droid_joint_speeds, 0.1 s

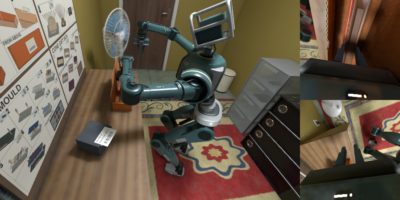R joints 104 33 -84 87 101 -103 -57, 492 -148 162, 1 2 -100, -92 -40 -2, 24. L joints 93 42 -90 106 87 -91 -3, 461 170 41, 8 3 -100, 91 40 9, 31. Torso joints 253. Base. Camera 81 884 634, 20 -74 -64, -93 -35 11

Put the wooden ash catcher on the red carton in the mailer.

[0.00, 0.00, 0.00, 0.00, 0.00, 0.00, 0.00, 0.78, 0.00, 0.00, 0.01, 0.00, 0.02, 0.00, -0.01, 0.58, -0.001, 0.000, 0.000, 0.00]
